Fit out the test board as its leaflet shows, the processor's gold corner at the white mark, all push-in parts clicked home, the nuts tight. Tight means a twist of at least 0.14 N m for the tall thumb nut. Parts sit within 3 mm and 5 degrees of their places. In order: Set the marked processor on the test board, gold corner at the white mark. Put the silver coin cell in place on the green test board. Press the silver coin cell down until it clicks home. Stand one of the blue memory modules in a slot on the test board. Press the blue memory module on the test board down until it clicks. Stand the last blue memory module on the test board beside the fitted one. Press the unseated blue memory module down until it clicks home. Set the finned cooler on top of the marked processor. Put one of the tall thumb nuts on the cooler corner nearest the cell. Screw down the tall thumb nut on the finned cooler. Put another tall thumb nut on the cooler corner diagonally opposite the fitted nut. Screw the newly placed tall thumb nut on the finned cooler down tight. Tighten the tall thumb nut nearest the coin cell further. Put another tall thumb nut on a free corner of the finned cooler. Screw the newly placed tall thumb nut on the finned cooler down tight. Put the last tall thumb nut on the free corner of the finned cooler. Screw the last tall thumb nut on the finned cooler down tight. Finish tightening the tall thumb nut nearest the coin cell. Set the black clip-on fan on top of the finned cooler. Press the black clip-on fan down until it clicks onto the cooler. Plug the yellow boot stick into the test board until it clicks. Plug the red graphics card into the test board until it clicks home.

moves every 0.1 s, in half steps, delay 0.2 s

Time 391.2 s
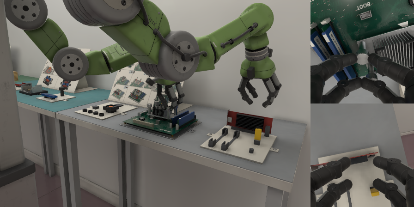C514 R584541437530590530571500429030t518477647i518523647m482523647r482477647e505505373 L517556471523597511461499592013t519515646i518485646m482494643r482504642e435514430

L498498487500622500500t499483492i500524489m500514493r500487494
L494498487500620500500t499484493i500522490m500513494r500488494
L492498489500620500500m500512495r500489495e532482531
L490498490500622500500t500485494i500521491m500511495r500490495
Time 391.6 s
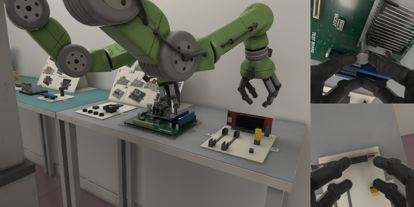C514 R584541437530590530571500429030t518477647i518523647m482523647r482477647e505505373 L517556468523597488547500588013t518515646i518485646m482494643r482505642e438511435

L489498491500620500500t500486494i500520492m500510495r500491496
L487498495500620500500i500519492m500509495r500492496
L485498496500622500500t500488495i500518493m500508496r500493497
L484498499503622500500t500489496i500517494m500506497r500494498
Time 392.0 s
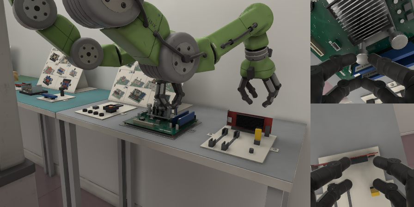C514 R584541437530590530571500429030t518477647i518523647m482523647r482477647e505505373 L514556466505597474598500519014t518514646i518485646m482494643r482505643e446505441

L486498500503620500500i500516494r500495498
L486498505500620500500t500495498i500508497m500503499r500497499
L487498506500622500500t500500499i500501500m500501500r500499500
L490498507500596500500t500501500i500500499m500499500r500501500
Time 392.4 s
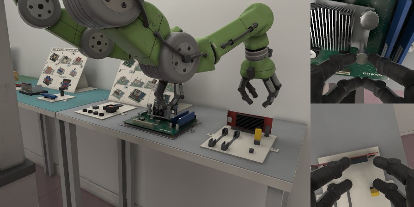C514 R584541437530590530571500429030t518477647i518523647m482523647r482477647e505505373 L511556466483597480576500435014t519514646i518484647m482493643r482505643e453497441

L494498502500548500500t500502500i500499500m500499500r500501500
Lt500502500i500499499m500498499r500502499
Lt500503500i500498500m500498500r500503500
Lt500503500i500497499m500496500r500504500
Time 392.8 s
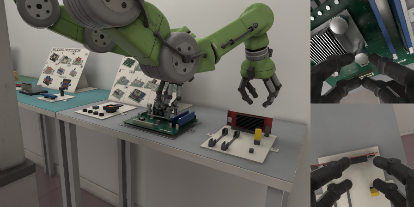C514 R584541437530590530571500429030t518477647i518523647m482523647r482477647e505505373 L510556467477597489542500409019t519517646i518481647m482491644r482507643e455495440

Lm500497500
Li500499500m500493501r500507501
L496500501t500501500m500493502r500508502
Lm500493503r500508503
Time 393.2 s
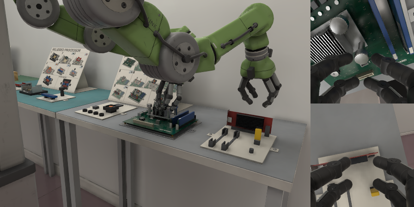C514 R584541437530591530571500429030t518477647i518523647m482523647r482477647e505505373 L510556468477597489542500409024t519519646i518479646m482488644r482511643e455495440

Lt500501500m500495502r500506502
hold
hold
L499496496502458499500
L504492492502416499500
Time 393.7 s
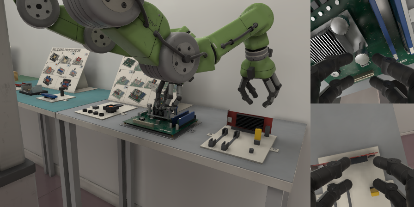C514 R584541437530590530571500429030t518477647i518523647m482523647r482477647e505505373 L510556468477597489542500409025t519520646i518480646m482480646r482520646e455495440

L504492492500400497500
L505496494500398497500m500499500
L505500494502398499500
L508498497502398499500
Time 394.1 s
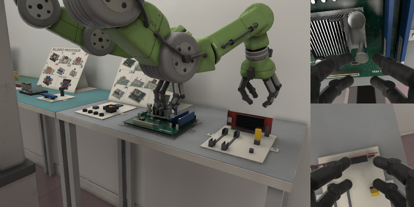C514 R584541437530591530571500429030t518477647i518523647m482523647r482477647e505505373 L511555466487597479585500448025t519520646i518479646m482480646r482520646e451500441

L509498499500398500500r500501500
L508498501500398500500
L508500501503398500500
L508502504503398500500
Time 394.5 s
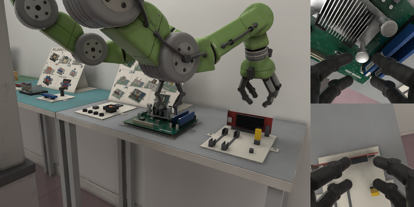C514 R584541437530590530571500429030t518477647i518523647m482523647r482477647e505505373 L514555466505597477598500520025t519520646i518479646m482479646r482520646e445506440

L506502508501398502500
L503504508501398502500
L504504509500398500500
L501506509500404500500
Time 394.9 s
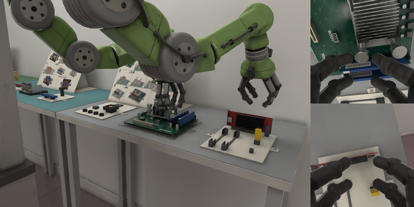C514 R584541437530590530571500429030t518477647i518523647m482523647r482477647e505505373 L517556468518598488557500582025t519520646i518479646m482479646r482521646e440511436

L500504507500440500500
L497504502500478500500t500498500i500502500m500502500r500498500
Lt500496500i500505500m500504500r500496500
hold
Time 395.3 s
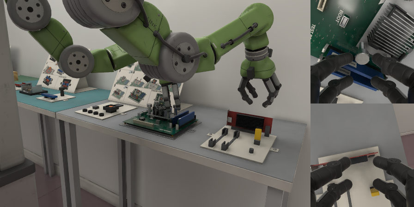C514 R584541437530590530571500429030t518477647i518523647m482523647r482477647e505505373 L517557469521598499506500600025t519520646i518479646m482479646r482521646e438513433

L497498500500500500500t500496500i500505500m500504500r500496500
Lt500496500i500499500m500504500r500496500
Li500499500m500504501
Lt500501500m500504500r500496500
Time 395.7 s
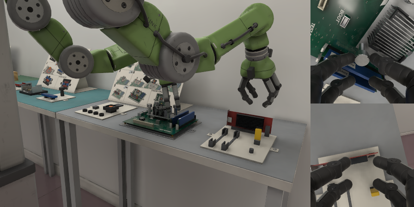C514 R584541437530590530571500429030t518477647i518523647m482523647r482477647e505505373 L517557470521598499505500600017t519516646i518483647m482483646r482517646e438513433

Lm500505500r500496501
Lm500506500
Lr500496500
Li500501500m500505500r500494500
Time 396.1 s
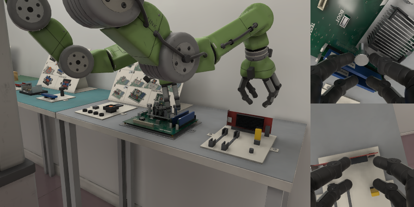C514 R584541437530590530571500429030t518477647i518523647m482523647r482477647e505505373 L517557470521598499505500600019t519517647i518481647m482488647r482513647e438513433

Lm500505500r500494500
Lr500495500
Lt500491497i500514495m500513494r500488494
Lt499474487i500537479m500535475r500466476
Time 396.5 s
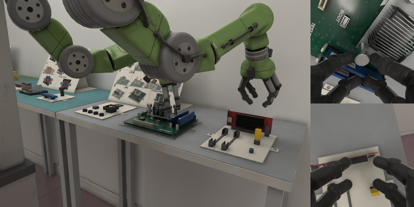C514 R584541437530590530571500429030t518477647i518523647m482523647r482477647e505505373 L517557470521598499505500600019t519517646i518482647m482493647r482507647e438513433

Lt499462474i500552459m500548453r500452454
L497498500500506500500t500460471i500553453m500550447r500451449
L499498496500530500500m500549449r500451450
L499498491500556500500i500553454
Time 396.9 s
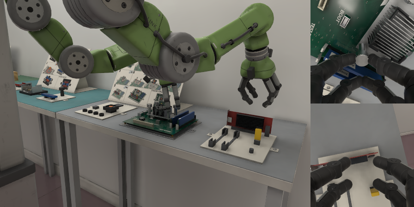C514 R584541437530590530571500429030t518477647i518523647m482523647r482477647e505505373 L517558470521598499507500600012t518513645i518485646m482496645r482505645e438513433

L497496490500570500500r500452451
L496496488500572500500
L495498489500574500500
L492498489500574500500
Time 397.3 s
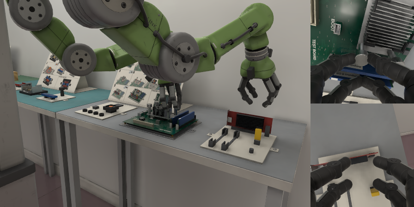C514 R584541437530590530571500429030t518477647i518523647m482523647r482477647e505505373 L517558468518598490551500586012t520513645i518485646m482496645r482505645e440511436

L490496490500574500500
L491498491500568500500
L493498493502544499500
L495496496t498463473
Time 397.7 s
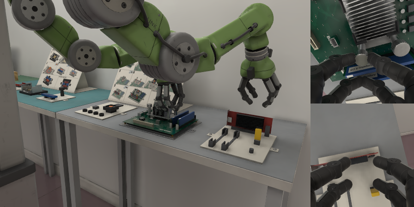C514 R584541437530591530571500429030t518477647i518523647m482523647r482477647e505505373 L516558466510598482587500549012t520512645i518485646m482496645r482505645e443508438

L496496498500504500500
hold
hold
L497498500500498500500t498470481i501545468m500542465r500459466
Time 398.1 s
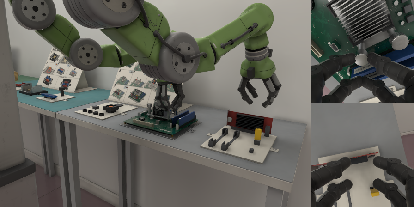C514 R584541437530591530571500429030t518477647i518523647m482523647r482477647e505505373 L515558466509598481591500542012t520513645i518485646m482496645r482505645e444508438

L496498501500494500500t499489495i500518492m500517491r500483491
L497496502502480499500t500501500i500500501m500500501r500500501
L500498503502462499500t500501500i500499500m500499500r500501500
L503498508500430500500t500501500i500498500m500499500r500501500
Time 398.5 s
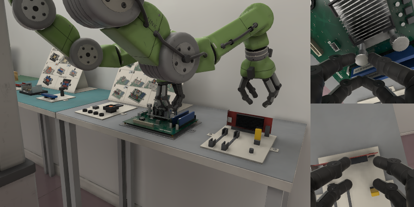C514 R584541437530590530571500429030t518477647i518523647m482523647r482477647e505505373 L515557466510598482587500549014t520515645i518484646m482495646r482506646e443508438

L505498511500400500500t500501500i500498500m500499499r500501499
L504500512500386500500t500505499i500495499m500494499r500506499
L503500510500392500500t499507501i500495500m500488500r500511500
L500498507502428499500t499505501i500497500m500488501r500511501
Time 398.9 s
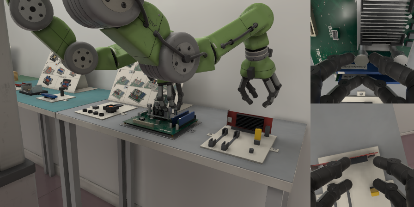C514 R584541437530590530571500429030t518477647i518523647m482523647r482477647e505505373 L517557468519598492539500592020t520517645i518481647m482492646r482509646e440511435

L498498501502466499500t499500501i500502500m500502501r500498501
L497498500499488498500t499497500i500504500m500504500r500497500
Lt499496500i500505500r500495500
Lt500496500i500504500m500506499r500495500
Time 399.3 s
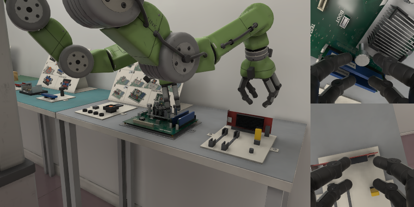C514 R584541437530590530571500429030t518477647i518523647m482523647r482477647e505505373 L517557469521598499505500600025t519520646i518480646m482487647r482514647e438513433

Lt500497501i500504500m500505500
Lt500496500i500505500r500495500
Lt500496500i500499500m500504500r500495500
Lt500500499i500499500m500504500r500495500
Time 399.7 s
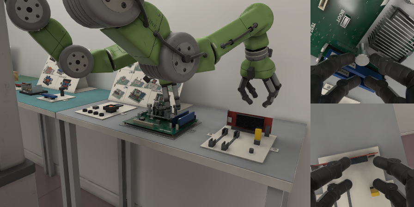C514 R584541437530590530571500429030t518477647i518523647m482523647r482477647e505505373 L517557469521598499505500600017t518516647i518483647m482492647r482509647e438513433

Lt500491497i500514495m500512495r500489495
Lt500475487i500537479m500533477r500467477
Lt500462474i500552459m500547455r500453455
Lt500460470i500553453m500549449r500452450
L497498500500506500500r500452451
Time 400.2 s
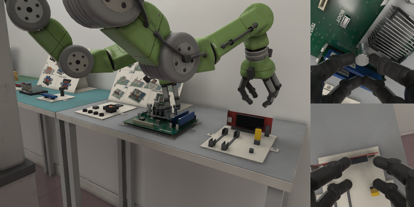C514 R584541437530591530571500429030t518477647i518523647m482523647r482477647e505505373 L517557469521598499505500600013t518514646i518485646m482496645r482505645e438513433

L498498494500530500500t500461471i500553453m500548451
L499498491500556500500t500461472
L497498490500570500500
L496498488501574502500
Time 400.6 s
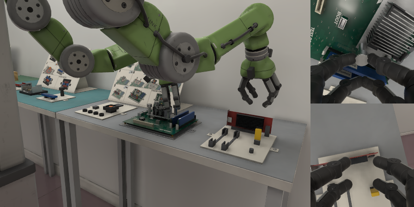C514 R584541437530590530571500429030t518477647i518523647m482523647r482477647e505505373 L517558469520598494526500597012t520513645i518485646m482496645r482504645e439512434

L495498489502574499500
L493498490500574500500
L490498490500574500500
L490498493500570500500
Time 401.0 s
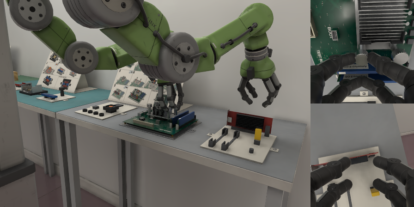C514 R584541437530590530571500429030t518477647i518523647m482523647r482477647e505505373 L516558467515598485572500570012t521513645i518485646m482496645r482504645e442509437

L493498493500544500500
L495498496500518500500
hold
hold
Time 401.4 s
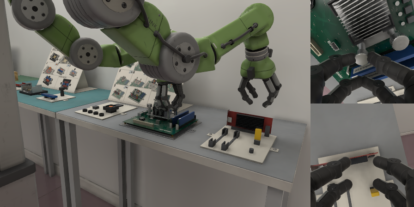C514 R584541437530591530571500429030t518477647i518523647m482523647r482477647e505505373 L515558465509598481590500543012t521513645i518485646m482496645r482504645e444507438

L496498501502500499500t498469481i501545468m500541466r500460467
L497498502502496499500t499489495i501518492m500517491r500484491
L498498504500482500500t500501500i500500501m500500501r500500501
L499498506500462500500t500501500i500499500m500499500r500501500
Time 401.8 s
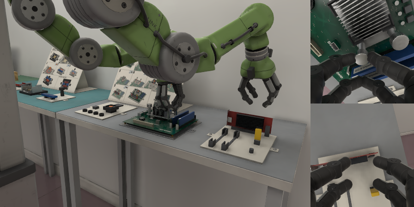C514 R584541437530590530571500429030t518477647i518523647m482523647r482477647e505505373 L515557466510598482590500544012t521513645i518484646m482496645r482505645e443508438

L501500509500428500500t500501500i500499500m500499500r500501500
L504500509500400500500t500501499i500499499m500499499r500501499
L504498509500388500500t499506500i500496499m500494499r500506499
L503498510502394499500t498508500i500495499m500488500r500511500
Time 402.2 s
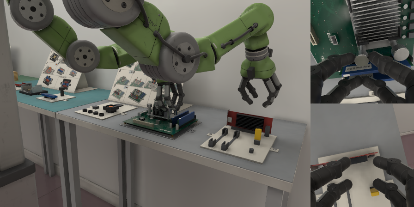C514 R584541437530591530571500429030t518477647i518523647m482523647r482477647e505505373 L517557467517598488558500582018t521516645i518482647m482493646r482508646e441510436

L500498507502428499500t498506501i500496500m500488501r500511501
L498498501499464498500t498499501i500502500m500501501r500499501
Lt499498501i500503501m500503501r500497501
L498500501500498500500t499497501i500504501
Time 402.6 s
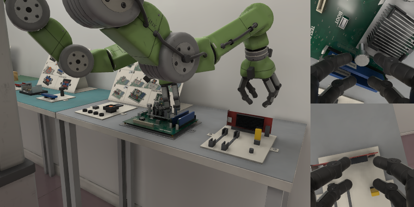C514 R584541437530590530571500429030t518477647i518523647m482523647r482477647e505505373 L517557469521598499506500600028t519522646i518478646m482483646r482517646e438513433

Lt500496500i500504500m500505500r500495500
Lt500496500i500505500m500505500r500495500
L496498498t500495500i500506500m500505500r500495500
Lt500496500i500501500m500505500r500495500
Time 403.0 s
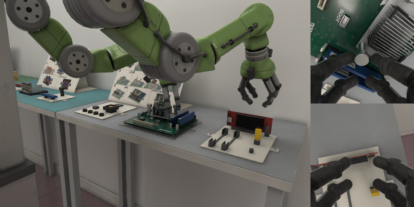C514 R584541437530591530571500429030t518477647i518523647m482523647r482477647e505505373 L517558470521598499505500600019t519517646i518482647m482489647r482511647e438512433

Lt500501500i500500499m500505500r500495500
Lt500484493i500525488m500522488r500478488
Lt500469481i500545470m500540468r500460468
L497498500500504500500t500459470i500555452m500549448r500451448
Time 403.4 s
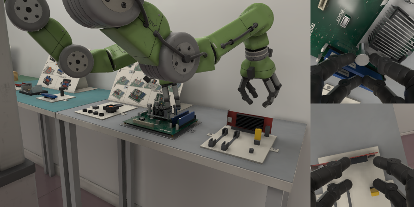C514 R584541437530590530571500429030t518477647i518523647m482523647r482477647e505505373 L517557469521598499505500600015t519515646i518484646m482494647r482506647e438513433

L498498497500530500500m500548450r500452450
L499496491500558500500r500452451
L497496490500570500500t499461472
L495496489500574500500
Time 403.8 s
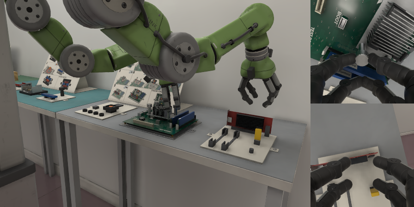C514 R584541437530591530571500429030t518477647i518523647m482523647r482477647e505505373 L517558469520598496520500598012t520513645i518485646m482496645r482504645e438512434

L493496490500574500500
L490498490500574500500
L489498491502574499500
L487498495502570499500
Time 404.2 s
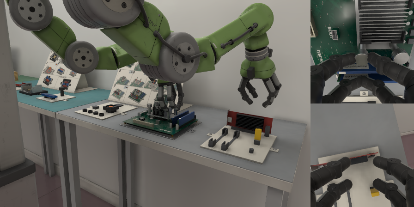C514 R584541437530591530571500429030t518477647i518523647m482523647r482477647e505505373 L517558466515598485572500570011t520513645i518485646m482496645r482504645e442509437

L488498501501544502500
Lt501467475i500548456m500548451
Lt502471478i500545458r500451451
L491496521t501509506i500495504m500500502r500501502
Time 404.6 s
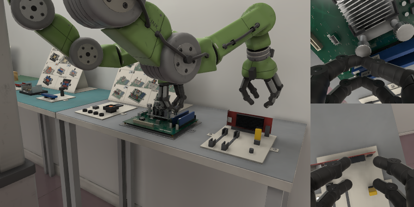C514 R584541436530590530571500429030t518477647i518523647m482523647r482477647e505505373 L516558462508598480591501542000t517504641i518495643m482496645r482504645e444507437

L491496521504500499500t501511506i500491504m500490502r500510502
Lt501516505i500485503m500484501r500515501
Lt502515502i500485501r500514500
Lt501510500i500490499m500490500
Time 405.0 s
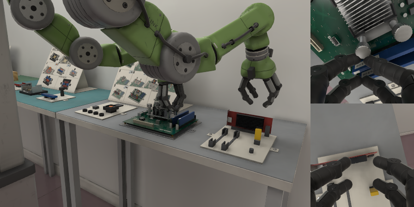C514 R584541437530590530571500429030t518477647i518523647m482523647r482477647e505505373 L515557464509598481591500542015t517515647i518484647m482489647r482511646e444507438

Lt501503499i500496499
Lt500499500i500501500
R498498494 L498498494500494500500
L501498502500460500500
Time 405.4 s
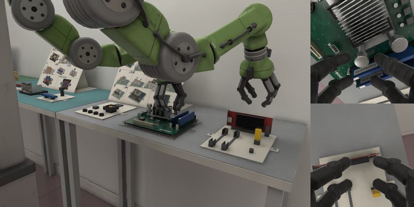C514 R584541438530591530571500429030t518477647i518523647m482523647r482477647e505505373 L515558466509598481591500542030t519523647i518477646m482479647r482521647e444507438

L503500510500424500500t500499500
L502500513500402500500
L503500510499394498500
L501498509502400499500
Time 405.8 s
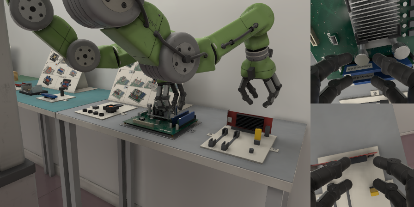C514 R584541437530590530571500429030t518477647i518523647m482523647r482477647e505505373 L517558467516598487561500579027t519521647i518479647m482479647r482521647e441510436

L500498507500416500500t500496500i500504500m500503500r500497500
L501498504500448500500t500494500i500506500m500505500r500495500
Lt500494500m500505500r500495500
Lt500494500i500506500m500505500r500495500
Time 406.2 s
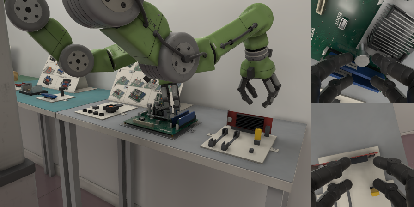C514 R584541437530590530571500429030t518477647i518523647m482523647r482477647e505505373 L517558469521598499506500600021t519518647i518481647m482481647r482519647e438512433

Lt500499500i500501500m500505500r500495500
Lt500500499i500501499m500505500r500495500
Lm500505500r500495500
Lm500505500r500495500
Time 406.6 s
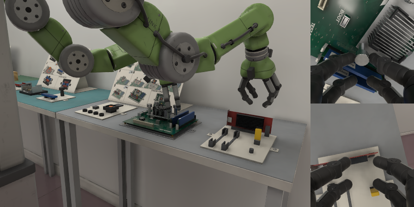C514 R584541437530591530571500429030t518477647i518523647m482523647r482477647e505505373 L517557470520598499505500600018t519516647i518482648m482487647r482513647e438512433

Lm500505500r500495500
Lm500505500r500494500
Li500502499m500502499r500498499
Lt500482492i500526488m500523486r500477486
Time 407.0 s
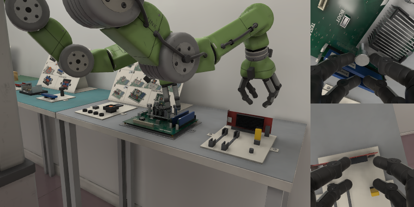C514 R584541437530590530571500429030t518477647i518523647m482523647r482477647e505505373 L517558469520598499505500600018t519517647i518483647m482492647r482508647e438512433

Lt500467481i500545470m500541467r500459467
Lt500459470i500554453m500549450r500451450
L497498500500504500500m500548452r500452452
L497496495500530500500t500461471
L496496491500558500500
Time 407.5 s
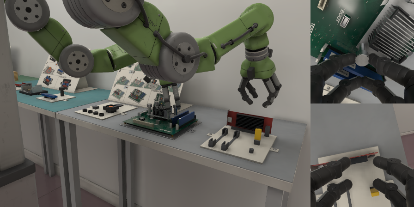C514 R584541437530591530571500429030t518477647i518523647m482523647r482477647e505505373 L517558469520598499505500600012t519514646i518485646m482495644r482504645e438512433

L496496491500570500500
L495496489500572500500
L492496489500574500500t497462473
L495496489500574500500
